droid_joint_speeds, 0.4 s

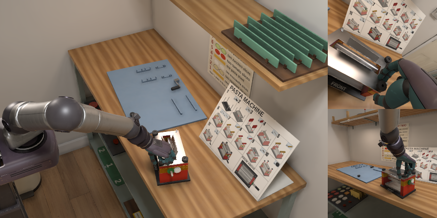R joints 68 58 52 115 55 -32 -87, 506 -188 131, -1 0 -100, 94 -35 -1, 34, tips 15 22 125, 24 71 125, 6 72 126, -10 40 66, -21 39 60. Torso joints 842. Base. Camera 64 -1123 1290, 33 68 -65, 89 -45 -1

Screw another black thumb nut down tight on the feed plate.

[-0.56, -0.29, -1.03, -0.49, -0.45, 1.88, -0.56, 0.65, 0.000, 0.000, 0.000, 0.000, 0.000, 0.000, 0.000, 0.000, 0.000, 0.000, 0.000, 0.000, 0.000, 0.000, 0.000, 0.000, 0.000, 0.000, 0.000]
